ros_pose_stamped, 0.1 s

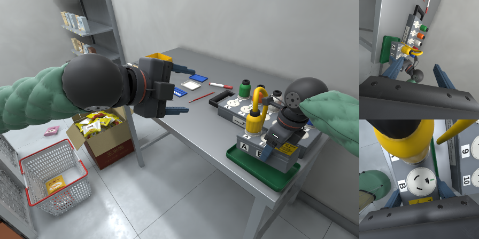R 626 -637 928, 14 9 -99, 57 -82 0, 75. L 625 -380 1160, 53 -73 -43, 39 -25 89, 78. Camera 225 -347 1382, 80 -3 -60, -8 -99 -6
right_pose: {position: {x: 0.6258, y: -0.6374, z: 0.9275}, orientation: {x: -0.950, y: -0.300, z: -0.080, w: 0.024}}
right_gripper: {position: 0.0749}
left_pose: {position: {x: 0.6251, y: -0.3801, z: 1.1602}, orientation: {x: 0.780, y: 0.329, z: 0.122, w: 0.518}}
left_gripper: {position: 0.0778}

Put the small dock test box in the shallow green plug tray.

right_pose: {position: {x: 0.6259, y: -0.6374, z: 0.9301}, orientation: {x: -0.950, y: -0.300, z: -0.084, w: 0.024}}
right_gripper: {position: 0.0650}
left_pose: {position: {x: 0.6255, y: -0.3798, z: 1.1603}, orientation: {x: 0.780, y: 0.329, z: 0.122, w: 0.518}}
